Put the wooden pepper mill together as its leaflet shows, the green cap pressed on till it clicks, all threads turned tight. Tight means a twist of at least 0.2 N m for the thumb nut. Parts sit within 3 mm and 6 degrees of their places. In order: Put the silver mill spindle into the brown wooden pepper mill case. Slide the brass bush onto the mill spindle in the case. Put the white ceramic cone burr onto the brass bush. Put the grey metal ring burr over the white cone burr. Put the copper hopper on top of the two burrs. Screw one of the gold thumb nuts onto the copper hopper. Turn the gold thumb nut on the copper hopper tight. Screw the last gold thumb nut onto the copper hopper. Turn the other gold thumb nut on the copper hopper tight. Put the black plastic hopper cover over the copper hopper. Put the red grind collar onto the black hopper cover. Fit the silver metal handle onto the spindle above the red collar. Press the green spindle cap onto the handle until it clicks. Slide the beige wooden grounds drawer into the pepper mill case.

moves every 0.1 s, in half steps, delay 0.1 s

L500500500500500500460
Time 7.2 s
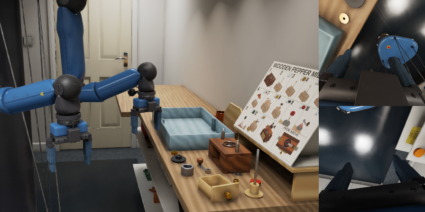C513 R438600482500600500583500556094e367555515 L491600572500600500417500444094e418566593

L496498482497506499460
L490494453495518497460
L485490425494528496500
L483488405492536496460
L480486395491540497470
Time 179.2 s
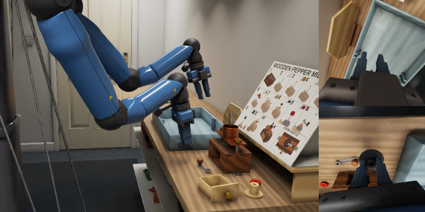C513 R531603556520598507466500594023e468561492 L554575623529596497412526461026e472552591

R565416504498496501500
R563414504
R563414504500498500500
R565416504500496500500
R566422503499494498500
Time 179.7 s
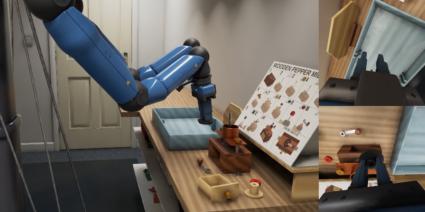C513 R549579557519598508464500593023e483548501 L554575623529596497412526461026e472552591

R570440500499494498500
R572458495500494500500
R563474492502494499500
R549486494502496499500
R526494496
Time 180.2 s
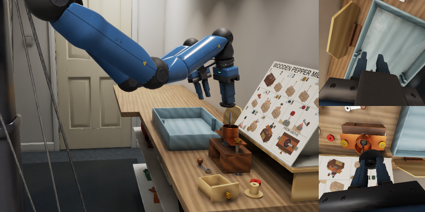C513 R568565557518598508458500591023e497532504 L554576623529596497412526461026e472552591

hold
hold
hold
hold
hold
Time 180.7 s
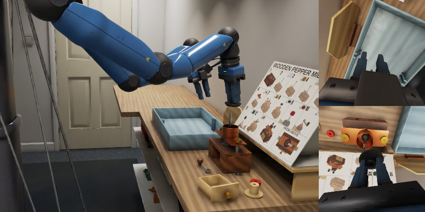C513 R571564556518598509458500591023e499529504 L554575623529596497412526461026e472552591

R499502498500498500500
R498504494
R496504493
R495504491
R495506491
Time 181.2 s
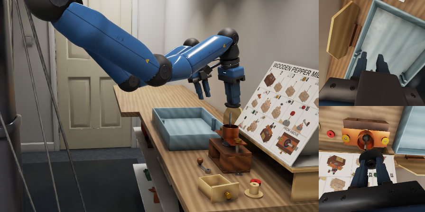C513 R571565555518598509457500590023e499530504 L554576623529596497412526461026e472552591

R495506491
R495506491
R495506491
R496506493
R496506493
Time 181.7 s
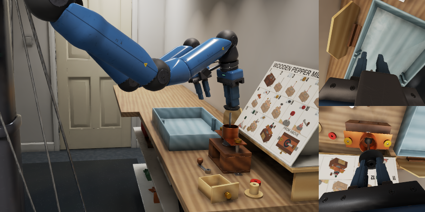C513 R570567553518598509457500590023e498533502 L554576623529596497412526461026e472552591

R493506492498500501500
R495506491
R496506495
R499508498
R500510500
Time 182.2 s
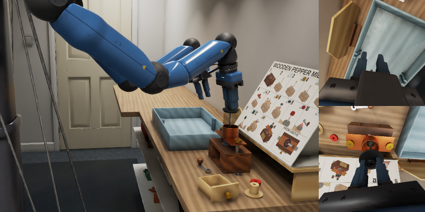C513 R568569551518598508457500590023e497536501 L554575623529596497412526461026e472552591

R500512500
R500512500
R500510500
R499508498
R499510498
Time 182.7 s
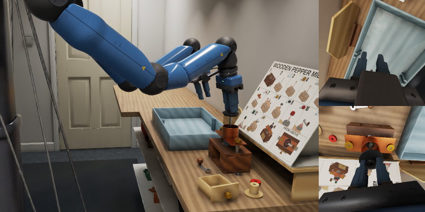C513 R569572551518598508457500590023e496536501 L554575623529596497412526461026e472552591

R500510500
R500510500
R498510501
R500510500
R500510500
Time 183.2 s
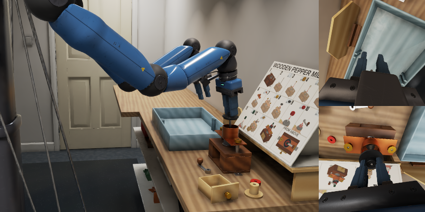C513 R569576551518598508457500590023e496537500 L554575623529596497412526461026e472552591

R502510499
R502510499
R502508499
R502510499
R502510499
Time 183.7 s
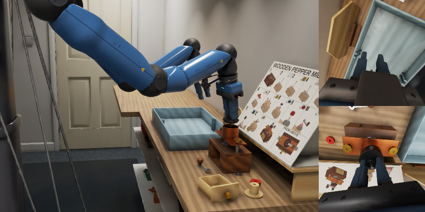C513 R569579551518598508457500590023e496537500 L554575623529596497412526461026e472552591

R502510499
R500510500
R500510500
R498510501
R498510501
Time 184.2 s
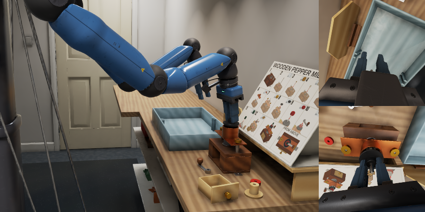C513 R570582551518598508457500590023e496538500 L554575623529596497412526461026e472552591

R500510500
R499510498
R499508498
R500506500
hold
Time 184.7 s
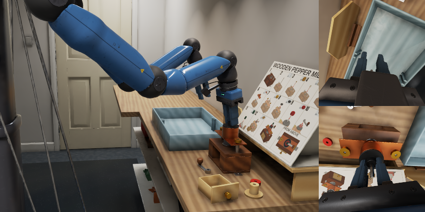C513 R570584551518598508457500590023e495538499 L554575623529596497412526461026e472552591

R500504500499500498500
hold
hold
R500500500500500500500
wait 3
R500500500500500500511
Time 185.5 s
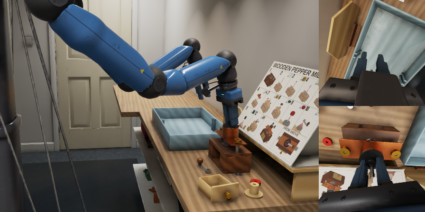C513 R570584551519598509457500590023e495539499 L554575623529596497412526461026e472552591

hold
hold
hold
hold
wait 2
R495484497
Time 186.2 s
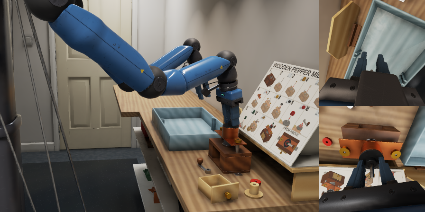C513 R570584551518598508457500590034e495539499 L554575623529596497412526461026e472552591

R487468494
R475464487
R464470480500500500516
R469484470
R482500460
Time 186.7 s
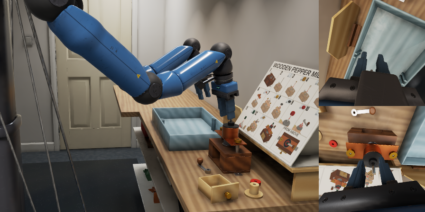C513 R564577548519598509457500590034e492543498 L554576623529596497412526461026e472552591

R495516442
R504528425
R511534412
R512540405
R518548416499506498500
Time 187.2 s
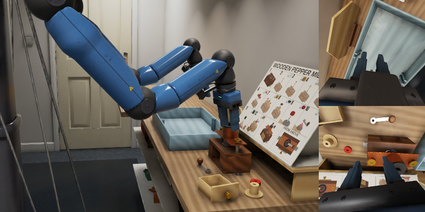C513 R564583528519598509457500590050e488552487 L554576623529596497412526461026e472552591

R527556436500514494500
R542568454503522491500
R554580465506530487500
R557586470506532485500
R556584473503530484500
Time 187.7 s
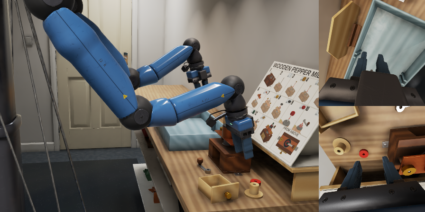C513 R575602513527596507475500597050e486557478 L554575623529596497412526461026e472552591

R549568477502524487500
R537550483501520489500
R520526491501512491500
R506508498501504496500
hold
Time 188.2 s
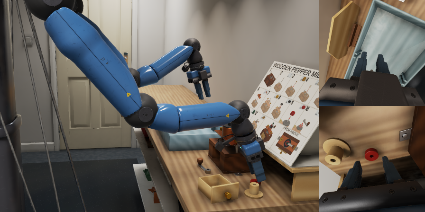C513 R585617508537593503493500600050e489555477 L554576623529596497412526461026e472552591

hold
hold
hold
R501510502500500500492
R499518503
R497522503
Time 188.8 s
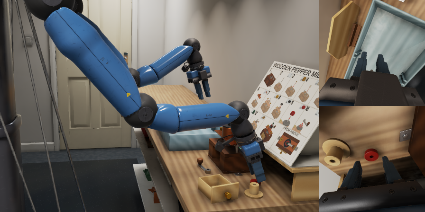C513 R585618508537593503493500600050e489555478 L554575623529596497412526461026e472552591

R497520503
R498512501
hold
hold
R500498500500500500460
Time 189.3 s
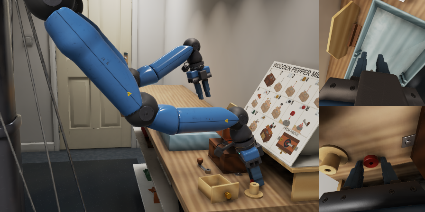C513 R584622509537593503493500600042e489554478 L554575623529596497412526461026e472552591

R500498500500500500460
R500500500500500500490
R498500501500500500490
R498500501500500500490
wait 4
R500478500
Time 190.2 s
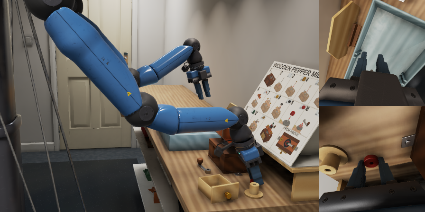C513 R584622509537593503493500600033e489554478 L554575623529596497412526461026e472552591

R497456503
R491438511500492500500
R485428524500484500500
R478416535500478500500
R474410541500474500500
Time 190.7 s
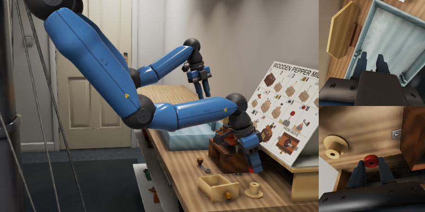C513 R583609512537593505487500599033e487556478 L554576623529596497412526461026e472552591

R473406545500470500500
R474406547499470503500
R476410554499476503500
R479416564500480500500
R484426573
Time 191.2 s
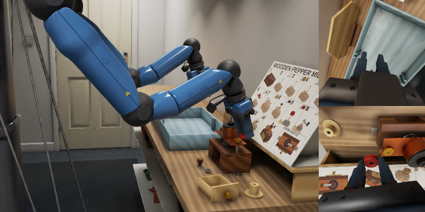C513 R575584525535593514462500593033e487554482 L554575622529596497412526461026e472552591

R491438579500496500500
R493454578
R493468572
R490486558
R487498544
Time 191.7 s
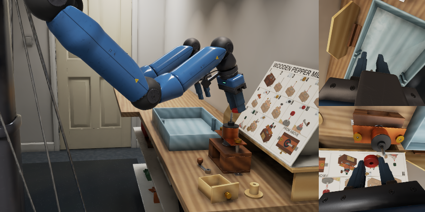C513 R572569545534593515457501590033e492545494 L554576623529596497412526461026e472552591

R491500524
hold
hold
hold
hold
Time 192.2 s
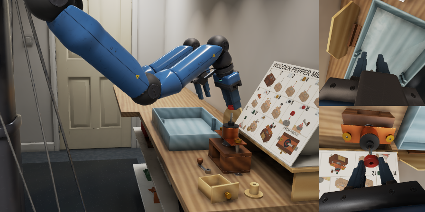C513 R571568551534593516457500590033e491543498 L554575623529596497412526461026e472552591

R500500500
R500502500
R497506499
R497510499
R497510499501500502500
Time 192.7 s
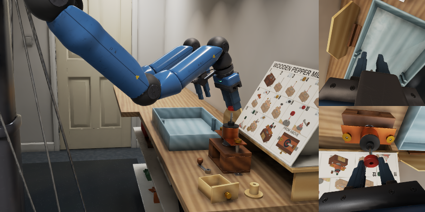C513 R571570551534593516457500590033e491544497 L554575623529596497412526461026e472552591

R499510498
R500510500
R498512501
R498512501
R500510500
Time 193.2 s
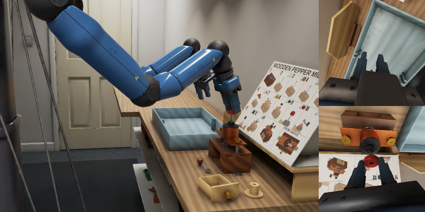C513 R571573551533593516457500590033e491545497 L554576623529596497412526461026e472552591

R499510498
R499510498
R500510500
R500510500
R498510501
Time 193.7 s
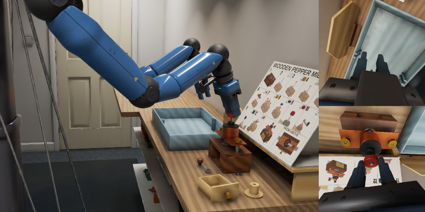C513 R571576551533593516457500590033e490545496 L554575623529596497412526461026e472552591

R498510501
R500510500
R500510500
R500510500
R500510500
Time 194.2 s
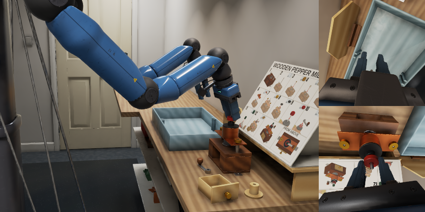C513 R571579551533593516457500590033e489546496 L554575623529596497412526461026e472552591

R500510500
R499510498
hold
R500500500
hold
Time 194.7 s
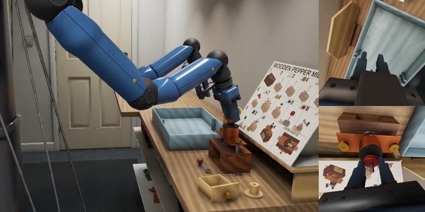C513 R571581551534593516457500590033e489547496 L554575623529596497412526461026e472552591

hold
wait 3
R499500498500500500511
hold
hold
hold
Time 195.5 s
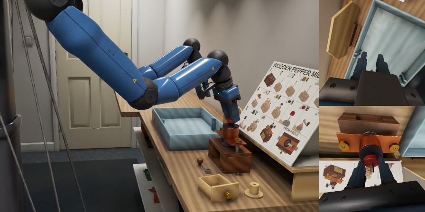C513 R571581551533593516457500590033e489547496 L554575623529596497412526461026e472552591

R498494501
R491480497
R482468491
R467470484
R458480476500502500500
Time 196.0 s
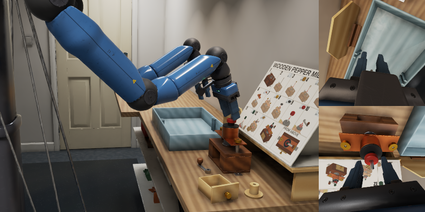C513 R569577550533593516457500590044e488547495 L554576623529596497412526461026e472552591

R457502466497510505500
R461526460495518510500
R468548462494524515500
R473566465494532519500
R471586463495538523500
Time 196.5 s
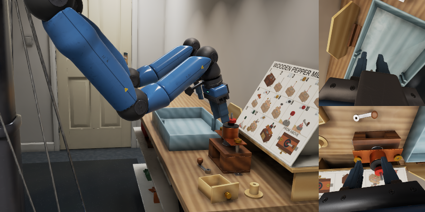C513 R558580541529595510469500595044e482554491 L554575622529596497412526461026e472552591

R466602461496542527500
R466602463498542526500
R468592467500540525500
R474574473501532521500
R481554481501524515500
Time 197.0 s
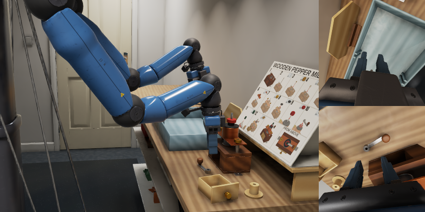C513 R549606531507600500507500600044e480557487 L554575623529596497412526461026e472552591

R490528491
R497508497501504502500
hold
hold
R500514500500498500492
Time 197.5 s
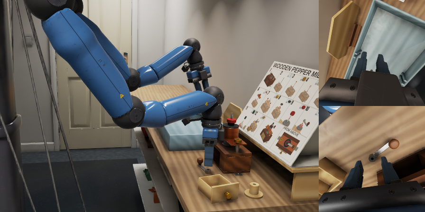C513 R547614529500600500519500598044e480558485 L554575623529596497412526461026e472552591

R500532500
R500538500
R501534502
R501520502
hold
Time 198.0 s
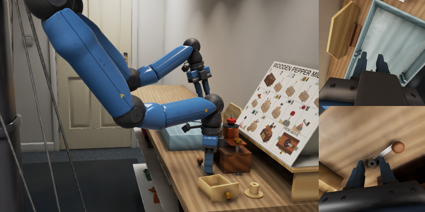C513 R547622529500600500518500598036e480558485 L554575623529596497412526461026e472552591

hold
R497498499502500499464
hold
R500500500
hold
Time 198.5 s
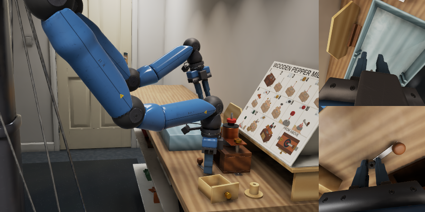C513 R547622529500600501518499598020e480558485 L554575623529596497412526461026e472552591

R500500500
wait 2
R501476502
R501452504500496500500
R503448508498480501500
R504456511497464499500
